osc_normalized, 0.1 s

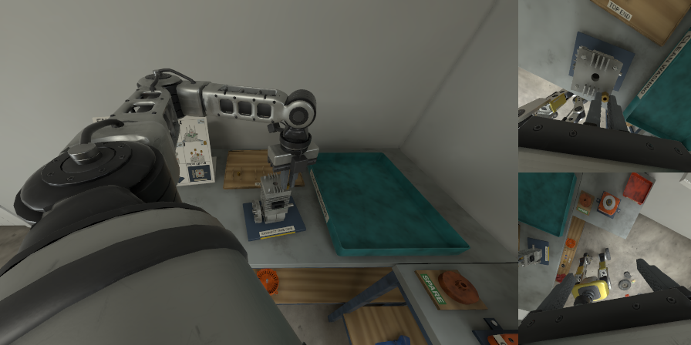R 346 -208 541, 0 0 -100, 0 -100 0, 110. L 357 288 205, 0 0 -100, 94 -34 0, 12. Base. Head 53 42. Camera 90 67 549, 45 59 -67, 80 -60 0

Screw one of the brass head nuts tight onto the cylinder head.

[0.000, 0.000, 0.000, 0.000, 0.000, 0.000, -1.00, 0.000, 0.000, 0.000, 0.000, 0.001, -0.346, 1.00, 0.000, 0.000, 0.000, 0.000, 0.000]
